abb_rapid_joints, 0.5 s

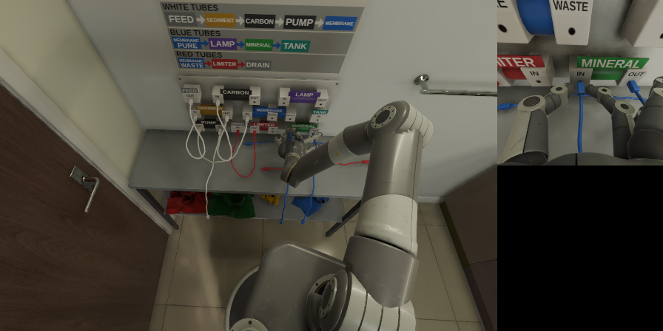R joints 3 79 29 106 23 -79 81, 695 253 881, 88 25 -41, 27 -96 0, 20, tips 0 -22 176, 30 125 157, 0 21 178, -30 124 158. Torso joints 917. Base. Head 22 60. Camera 2 182 1770, 47 19 -86, 37 -93 0
MoveAbsJ [3.3,79.3,28.9,106.1,23.0,-78.9,81.0], vmax, fine, tool0;
g_MoveTo 19.6;
Set_thumb [0.0,-22.3,175.8];
Set_index [30.3,124.6,157.0];
Set_middle [0.0,20.6,178.4];
Set_ring [-30.3,123.9,157.7];
Set_torso [917.3];
Set_base [0.0,0.0,0.0];
Set_head [21.9,59.8];

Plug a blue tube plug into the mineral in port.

MoveAbsJ [4.3,79.0,27.5,107.4,18.3,-77.9,81.8], vmax, fine, tool0;
g_MoveTo 19.4;
Set_thumb [0.0,-22.5,175.7];
Set_index [30.3,124.8,156.6];
Set_middle [0.0,20.9,177.6];
Set_ring [-30.3,131.6,149.0];
Set_base [-0.1,0.0,0.0];
